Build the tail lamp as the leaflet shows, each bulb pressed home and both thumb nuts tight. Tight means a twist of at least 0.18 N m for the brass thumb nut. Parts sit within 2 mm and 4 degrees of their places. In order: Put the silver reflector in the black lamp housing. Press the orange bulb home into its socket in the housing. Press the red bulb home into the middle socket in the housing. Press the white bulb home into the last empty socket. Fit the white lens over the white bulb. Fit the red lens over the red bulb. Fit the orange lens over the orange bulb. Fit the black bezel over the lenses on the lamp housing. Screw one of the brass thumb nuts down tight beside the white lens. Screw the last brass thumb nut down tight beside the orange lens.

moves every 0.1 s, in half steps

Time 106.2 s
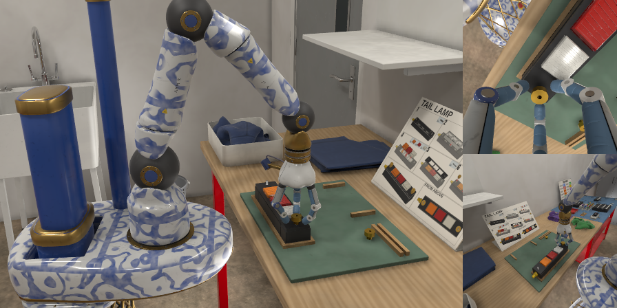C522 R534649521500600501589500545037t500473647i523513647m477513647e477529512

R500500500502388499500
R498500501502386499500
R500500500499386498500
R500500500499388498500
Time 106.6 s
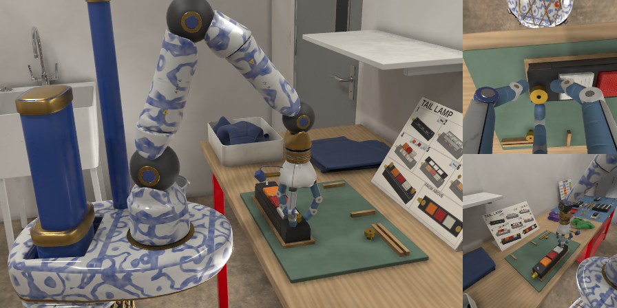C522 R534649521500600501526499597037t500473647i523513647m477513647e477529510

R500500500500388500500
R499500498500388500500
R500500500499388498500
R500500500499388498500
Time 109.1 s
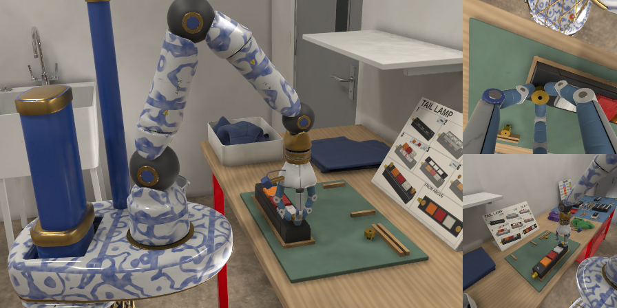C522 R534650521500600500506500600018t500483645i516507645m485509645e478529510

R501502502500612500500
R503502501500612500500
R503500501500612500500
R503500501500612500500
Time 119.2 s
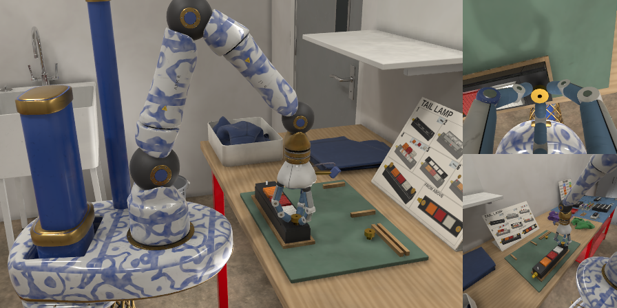C522 R534649521500600500459500409026t500479645i520509645m483511645e476529518

R502500499501386497500t500497501i502502501m496502501
R500498500501388497500t500497501i502502501m495501501
R499498498500388500500t500497501i502503501
R499500498500388500500t500498501i501502501
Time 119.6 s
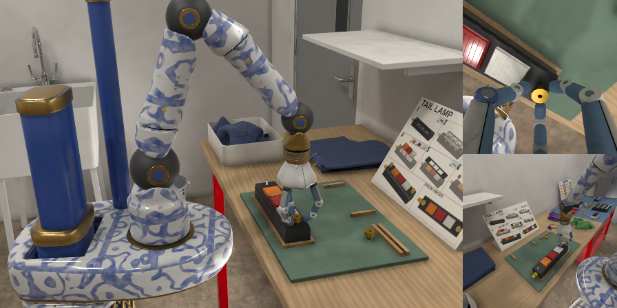C522 R534649521500600501541501409034t500475646i522512646m479513646e476529516

R500500500501388497500m498501501
R500500500501388497500
R500500500499388498500t500499500
R502500499500386500500
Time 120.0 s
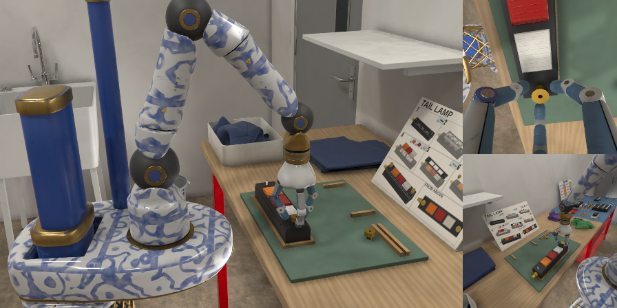C522 R534650521501600501595500469036t500474646i523513646m477513647e477529514

R500500500500386500500
R500500500502388499500
R500500500501388497500
R500498500499388498500
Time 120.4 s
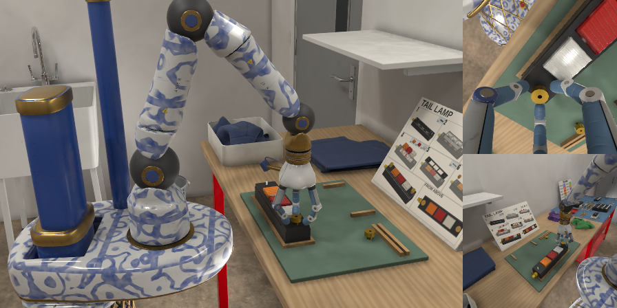C522 R534650521500600502586499551037t500473646i523513646m477513647e477529513

R500498500499388498500
R500500500500388500500
R500500500500388500500
R500500500500388500500
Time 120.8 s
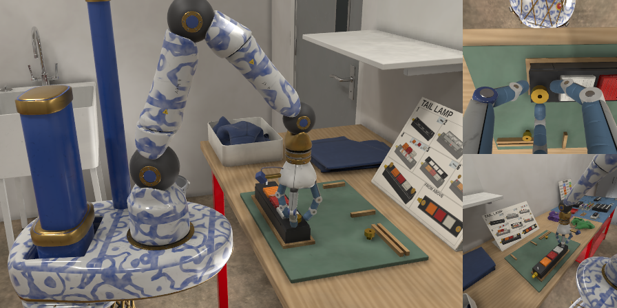C522 R534649521499600501520499598037t500473646i523513646m477513647e478529511

R500500500499388498500
R500500500499388498500
R498500501500388500500
R498500501500386500500
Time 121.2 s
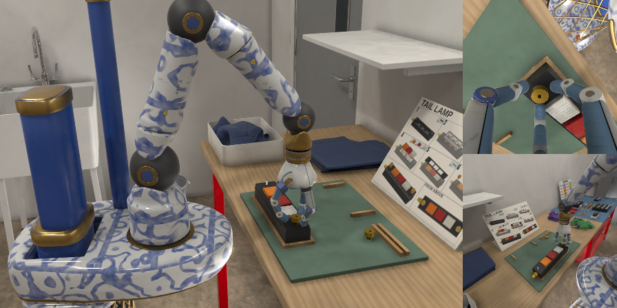C522 R534649521499600500440499580037t500473646i523513646m477513647e478529509

R500500500500388500500
R500500500499396498500
R500500500502434499500
hold
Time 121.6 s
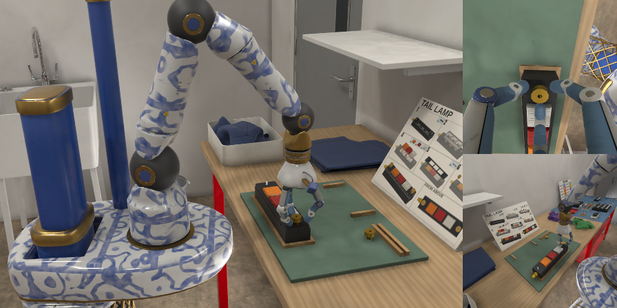C522 R534650521500600500403500523037t500473646i523513646m477513647e478529508

R500498500500498500500
hold
R500500500
Rt500502500i498499500m502498500
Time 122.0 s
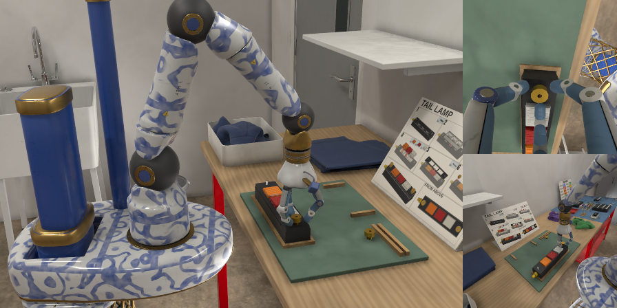C522 R534649521500600500402500522037t500473646i523513646m477513647e478529508

R500500500500502500500t500508500i493496500m507495500
R500500500500504500500t500511500i490495500m510494500
R500500500500506500500t500503500i498499500m503498499
R500500500500510500500t500508496i490494495m511494494
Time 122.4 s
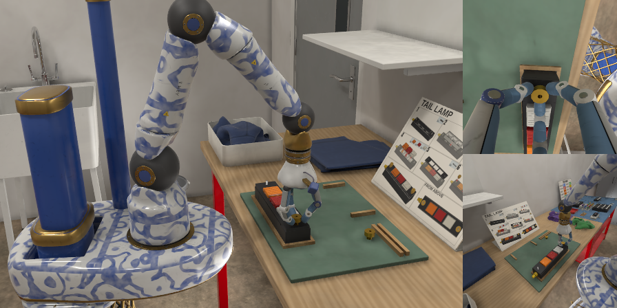C522 R534649521500600500403500524023t500480647i517510647m484509647e478529508

R500502500500520500500t500516491i480488487m521488486
R500502500500536500500t500522487i473485481m526485481
R499502498500564500500t500520489i474486482m525485483
R500504500500588500500
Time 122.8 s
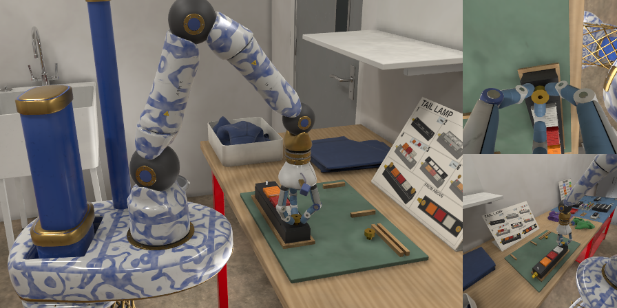C522 R534650521500600500414500551019t500482645i515508645m486508645e478529508

R500506500500600500500
R500506500500602500500m524486484
R500504500500602500500
R500504500500604500500
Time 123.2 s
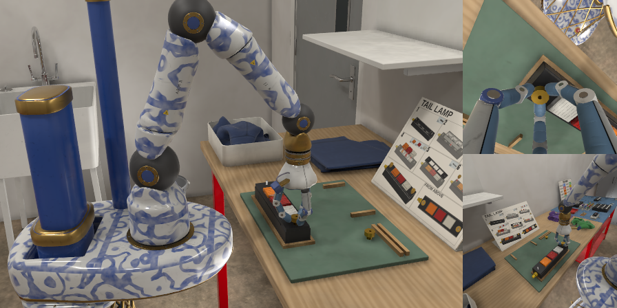C522 R534650521500600500472500596018t500482645i516508645m486508645e478529510

R500504500500602500500
R500504500501602502500
R500504500501602502500
R498504501500604500500
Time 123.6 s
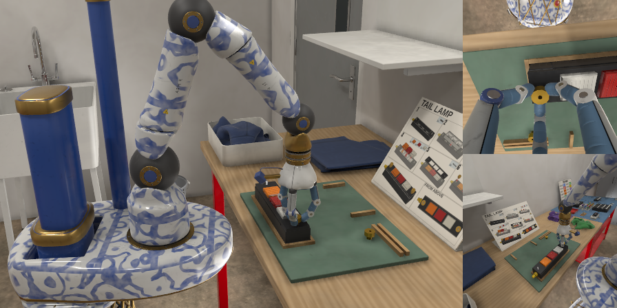C522 R534650521500600500547500589018t500482645i516508645m486508645e478529512

R499504503500602500500
R501506502500602500500
R501504502501602502500
R501504502501602502500
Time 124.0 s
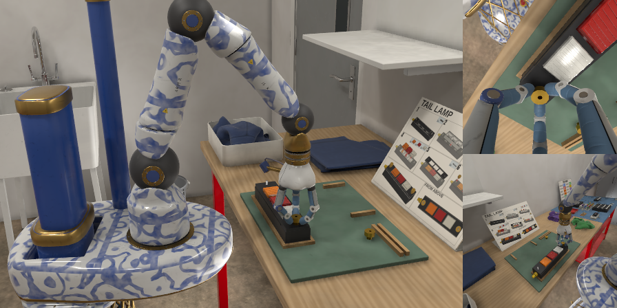C522 R534650521500600500595500532018t500482645i515508645m486508645e478529514

R501504502500602500500i474488483m524485484
R501504502500602500500
R501504502500602500500
R501506502500602500500
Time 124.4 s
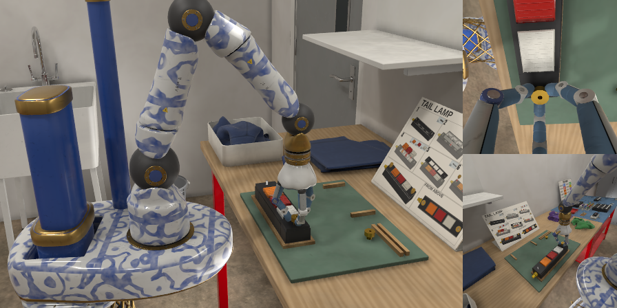C522 R534650521500600500590500457018t500482645i515508645m485508645e477529515

R501504502500604500500
R501504502500600500500
R501506502500580500500
R500506500500560500500
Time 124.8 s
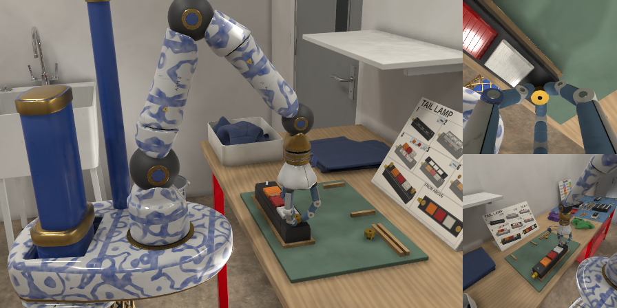C522 R534650521500600500542500409018t500483645i516506644m487511645e477529517

R500504500500552500500i473491484m522481484
R501504502500550500500
R501504502501550502500i471494484m520479484
R500504500501550502500
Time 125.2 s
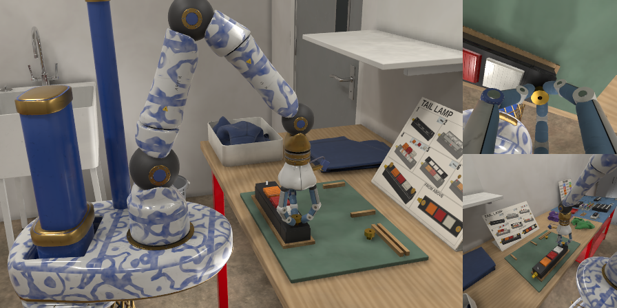C522 R534650521500600500505500400018t500483645i517504644m487511645e477529518

R498506501500550500500
R498504501500550500500i471496484m520478484
R499504503500538500500m519477484
R501506502500524500500t501518490i469497483m518476483
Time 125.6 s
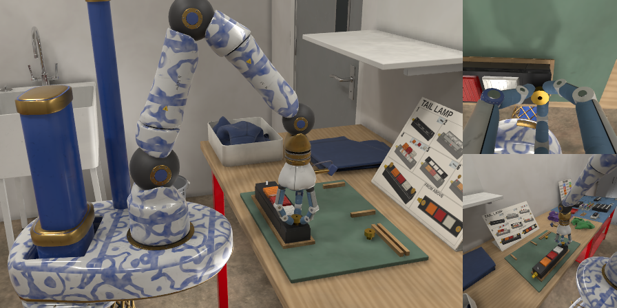C522 R534650521500600500472500404018t500484645i517504644m488512645e477529519

R498504501500518500500
R498504501500518500500t501518490i469499483m518474483
R499506503500518500500
R500500500500496500500
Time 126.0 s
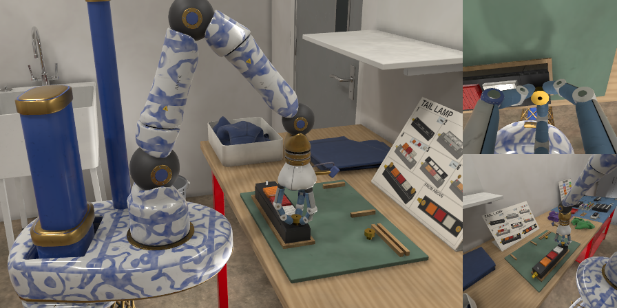C522 R534650521500600500460500408018t500484644i517504644m488512645e477529519

Rt501518490i468501483m517473483
hold
Rt501518490m517473482
hold
R498500501500500500500t501512494i478500490m514481489
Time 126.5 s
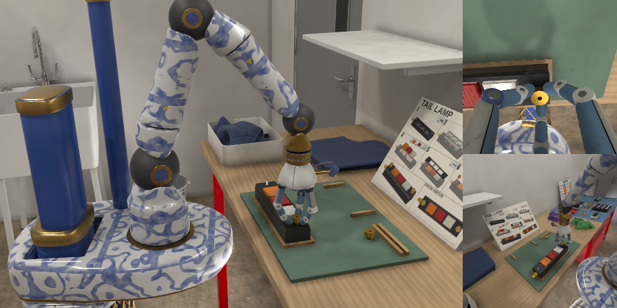C522 R534650521500600499465500406018t500483645i516505644m486511645e477529519

R498498501500494500500t500503498i495500498m503495498
R498498501500490500500t500499500i501500500m500501500
R500498500500488500500t500499500i501501500m499501500
R500490500502488499500t500499500i501501500m498500500
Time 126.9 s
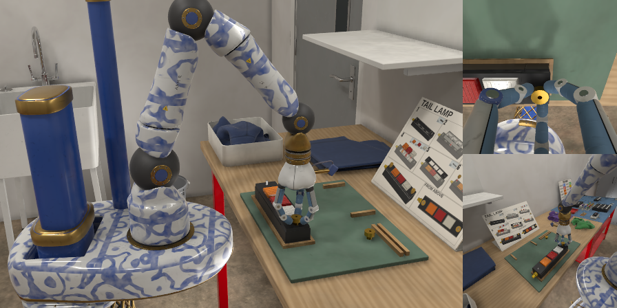C522 R534650521500600499471499404022t500481645i518505645m486513646e477529519

R503466501502492499500t500498500i501502500m498500500
R513452499500484500500t500497500i502502500m497501500
R539462501500450500500i502503500m497501500
R565480501500418500500t500497501i502504501m496500501
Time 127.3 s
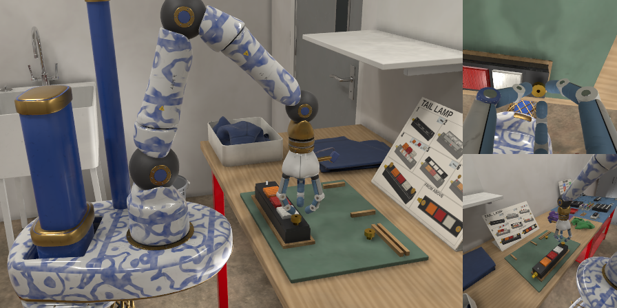C522 R538642521500600500491500400027t500478645i520507645m482514646e475528517

R574492500500402500500t500497501i502504501m496500501
R574498500499398498500t500497501i502504501
R572500501499396498500m498500500
R572500501502394499500
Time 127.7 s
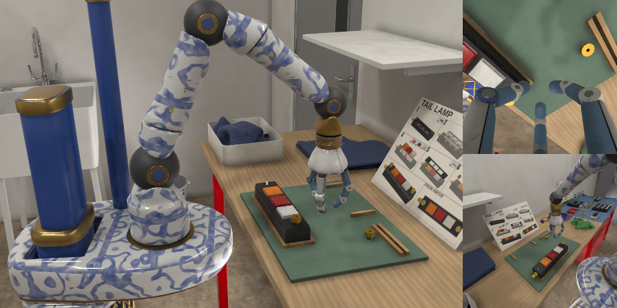C522 R554641521500600499561499421034t500475646i522512646m479513647e487532518

R574500500502394499500t500499500m499500500
R574502500501394497500
R572510501499394498500
R567522500499400498500
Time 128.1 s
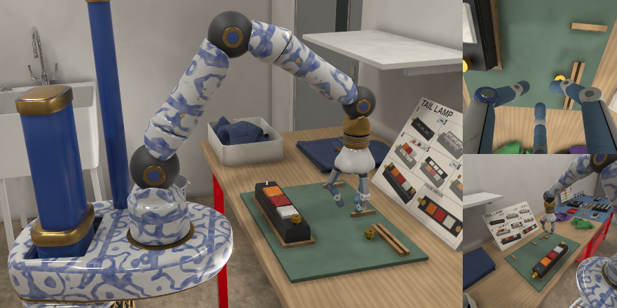C522 R570642522500600500599500488035t500474646i522512646m478513646e499539516

R559540502501414497500
R546552501502436499500
R526550500500466500500
R511540500
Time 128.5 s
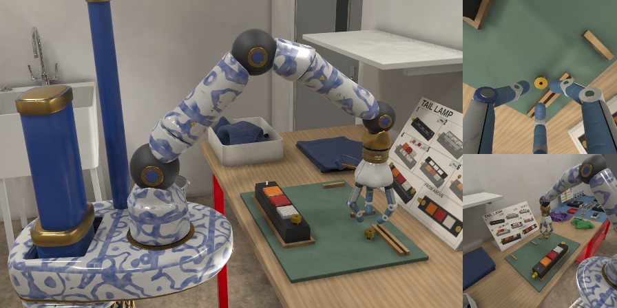C522 R580652522499600500593501536035t500474646i522512646m478513646e510548513

R500520500
hold
R500500500
hold
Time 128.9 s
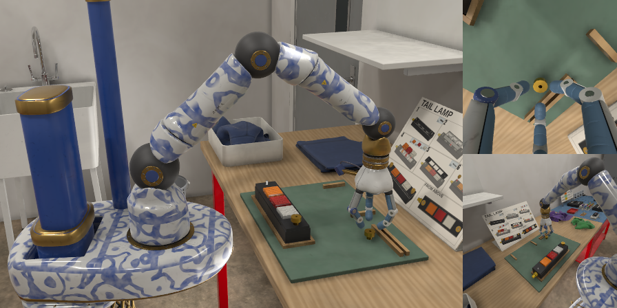C522 R580655522500600500593500536035t500474646i522512646m478513646e511549513

R500504500499504498500
R500520500499514498500
R500532500499520498500
R501532502
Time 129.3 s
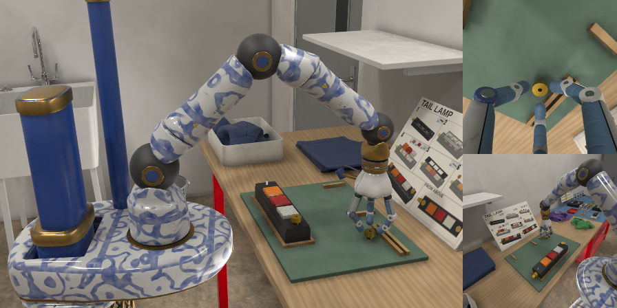C522 R580659522501600499596500528035t500474646i522512646m478513646e512550514

R500524500
hold
hold
R500500500
hold
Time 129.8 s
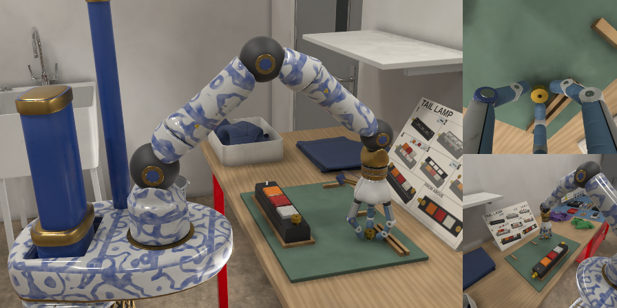C522 R580662522501600499596499527035t500474646i522512646m478513646e514551515

Rt500503500i498499500m503498500
Rt500509500i493496500m508495500
Rt500501500i499500500m502498499
Rt500504498i493497497m506496497
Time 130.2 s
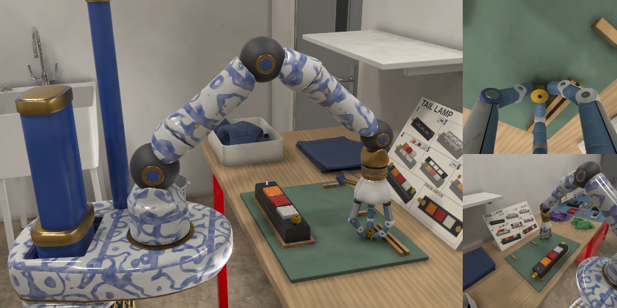C522 R580662522501600499596499527026t500479646i519511646m483510646e514551515

Rt500509497i488493495m511493495
Rt500512495i485491493m515491493
Rm513493494
Ri488493494m512493494
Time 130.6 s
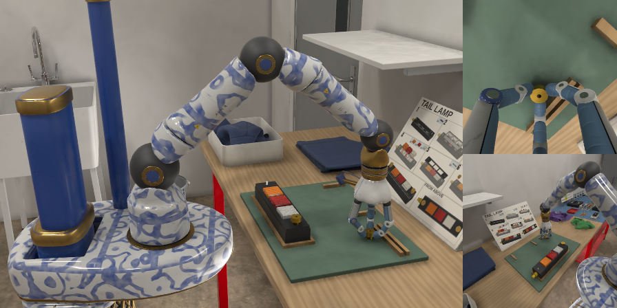C522 R580662522501600499596499527019t500481645i515509645m486509645e514551515

R500496500t500510496
R500482500
R496462502
R490434508
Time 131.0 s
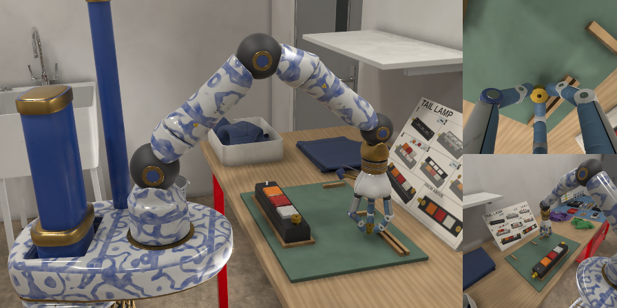C522 R580656522501600499596499527019t500481646i515509645m486509645e512550514

R480420519500490500500
R463428537500460500500
R450446551501430502500
R443466556501410502500
